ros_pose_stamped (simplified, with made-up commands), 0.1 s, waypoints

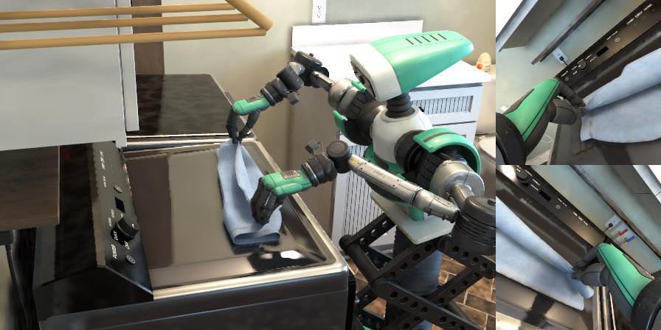R 476 -189 1032, 28 1 -96, 96 1 28, 0, tips 16 43 125, 20 55 127, 2 49 125, -13 47 121, -27 48 109. L 529 221 1018, 42 0 -91, -91 0 -42, 0, tips 17 -39 125, 22 -51 126, 8 -49 126, -13 -47 122, -28 -49 109. Base. Camera 892 1421 1734, -24 -87 -43, -96 26 1
right_pose: {position: {x: 0.4758, y: -0.1886, z: 1.0323}, orientation: {x: 0.695, y: 0.705, z: 0.103, w: 0.100}}
right_gripper: {position: 0.0000}
right_thumb: {thumb_x: 0.0155, thumb_y: 0.0429, thumb_z: 0.1253}
right_index: {index_x: 0.0203, index_y: 0.0552, index_z: 0.1265}
right_middle: {middle_x: 0.0017, middle_y: 0.0491, middle_z: 0.1254}
right_ring: {ring_x: -0.0126, ring_y: 0.0471, ring_z: 0.1212}
right_little: {little_x: -0.0271, little_y: 0.0485, little_z: 0.1092}
left_pose: {position: {x: 0.5287, y: 0.2206, z: 1.0184}, orientation: {x: -0.690, y: 0.691, z: -0.155, w: 0.152}}
left_gripper: {position: 0.0000}
left_thumb: {thumb_x: 0.0167, thumb_y: -0.0387, thumb_z: 0.1249}
left_index: {index_x: 0.0220, index_y: -0.0513, index_z: 0.1260}
left_middle: {middle_x: 0.0079, middle_y: -0.0495, middle_z: 0.1263}
left_ring: {ring_x: -0.0127, ring_y: -0.0472, ring_z: 0.1216}
left_little: {little_x: -0.0276, little_y: -0.0489, little_z: 0.1091}
base: {forward: 0.0000, left: 0.0000, turn_left: 0.000}

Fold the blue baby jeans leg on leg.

right_pose: {position: {x: 0.4671, y: -0.1876, z: 1.0189}, orientation: {x: 0.697, y: 0.707, z: 0.086, w: 0.082}}
right_thumb: {thumb_x: 0.0197, thumb_y: 0.0807, thumb_z: 0.1051}
right_index: {index_x: 0.0194, index_y: 0.0332, index_z: 0.1163}
right_middle: {middle_x: 0.0048, middle_y: 0.0391, middle_z: 0.1198}
right_ring: {ring_x: -0.0125, ring_y: 0.0474, ring_z: 0.1216}
right_little: {little_x: -0.0275, little_y: 0.0492, little_z: 0.1092}
left_pose: {position: {x: 0.5224, y: 0.2217, z: 1.0117}, orientation: {x: -0.688, y: 0.690, z: -0.158, w: 0.160}}
left_thumb: {thumb_x: 0.0196, thumb_y: -0.0757, thumb_z: 0.1058}
left_index: {index_x: 0.0189, index_y: -0.0291, index_z: 0.1149}
left_middle: {middle_x: 0.0048, middle_y: -0.0377, middle_z: 0.1195}
left_little: {little_x: -0.0274, little_y: -0.0484, little_z: 0.1091}
base: {forward: -0.0004, left: 0.0002, turn_left: 0.000}
